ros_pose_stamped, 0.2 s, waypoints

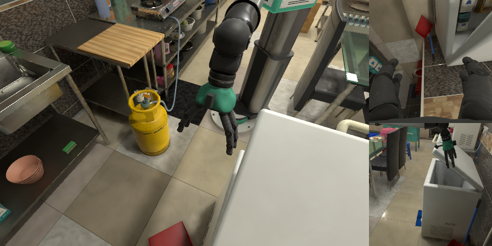R 770 778 1070, 25 27 -93, -62 78 6, 126, tips 18 -74 147, 18 74 147, -18 74 147, -18 -74 147. Camera 926 1027 1482, -21 -59 -78, -94 34 0
pose: {position: {x: 0.7705, y: 0.7777, z: 1.0705}, orientation: {x: -0.320, y: 0.928, z: 0.088, w: 0.167}}
gripper: {position: 0.1261}
thumb: {thumb_x: 0.0184, thumb_y: -0.0739, thumb_z: 0.1467}
index: {index_x: 0.0184, index_y: 0.0737, index_z: 0.1467}
middle: {middle_x: -0.0184, middle_y: 0.0737, middle_z: 0.1467}
ring: {ring_x: -0.0184, ring_y: -0.0737, ring_z: 0.1467}

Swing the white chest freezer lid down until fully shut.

pose: {position: {x: 0.7426, y: 0.8231, z: 1.0715}, orientation: {x: -0.352, y: 0.916, z: 0.095, w: 0.168}}
thumb: {thumb_x: 0.0184, thumb_y: -0.0738, thumb_z: 0.1467}
ring: {ring_x: -0.0184, ring_y: -0.0736, ring_z: 0.1467}
